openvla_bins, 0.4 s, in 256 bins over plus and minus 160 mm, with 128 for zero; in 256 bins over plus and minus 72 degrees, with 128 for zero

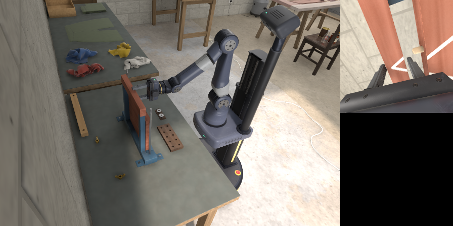R -176 -97 1150, -90 24 -36, -7 74 66, 55. Base. Camera 1789, 7 -74 -67

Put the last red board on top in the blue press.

144 119 131 136 142 122 129 128 128 128
